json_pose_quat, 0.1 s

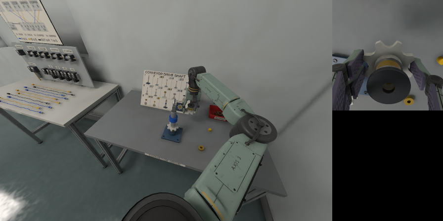R 791 -205 136, 1 0 -100, -18 -98 0, 67. Base. Camera 241 -6 604, 76 -5 -65, -7 -100 0
{"arm": {"position": [0.791, -0.205, 0.136], "rotation": [0.000, -0.996, 0.090, -0.004], "gripper": 0.067}, "base": [0.000, 0.000, 0.000]}

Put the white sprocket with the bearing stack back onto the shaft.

{"arm": {"position": [0.783, -0.193, 0.190], "rotation": [0.000, -0.997, 0.074, -0.002], "gripper": 0.059}}
